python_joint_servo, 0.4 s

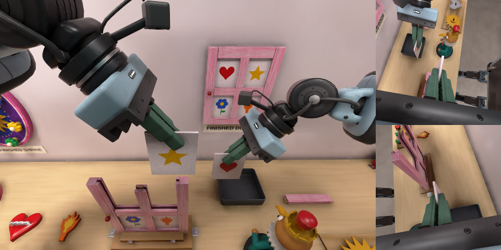R joints 128 49 -100 112 -61 55 -34, 460 -100 1042, 0 61 -80, 100 0 0, 3. L joints 127 36 -70 118 -65 73 -2, 373 18 1184, 1 -59 -81, -100 -1 0, 3. Torso joints 431. Base. Camera 187 0 1354, 79 -1 -61, -1 -100 0
right.servo_j([2.234, 0.859, -1.744, 1.963, -1.067, 0.959, -0.602])
right.gripper.move(0.003)
left.servo_j([2.222, 0.631, -1.215, 2.053, -1.136, 1.272, -0.036])
left.gripper.move(0.003)
torso.move(0.431)
base.move(0.000, 0.000, 0.000)

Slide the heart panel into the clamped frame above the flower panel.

right.servo_j([2.234, 0.861, -1.743, 1.964, -1.066, 0.960, -0.604])
right.gripper.move(0.000)
left.servo_j([2.223, 0.628, -1.216, 2.052, -1.136, 1.272, -0.034])
left.gripper.move(0.000)
base.move(0.000, 0.015, 0.000)
